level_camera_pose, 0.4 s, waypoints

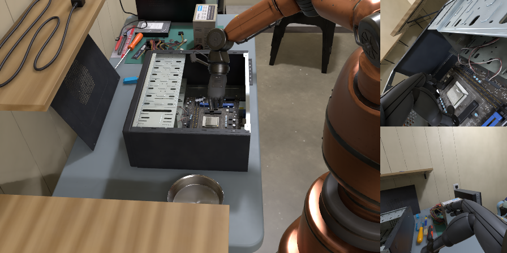R 239 694 1284, -73 44 -52, -64 -17 75, 81, tips 13 -10 103, 18 89 104, 3 90 105, -11 90 102. L 31 840 967, -4 100 8, 9 -8 99, 28, tips 13 -11 91, 13 -66 91, 5 -36 62, -8 -34 55. Camera 907, -3 69 72, 100 5 0
R560674571427544448436483575081t500500500i500500500m500500500r500500500 L508710492496600508509492599028t500500500i500500500m500500500r500500500

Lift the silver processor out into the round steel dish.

L507718488493600500509500600025t500497499i500501500m500500499
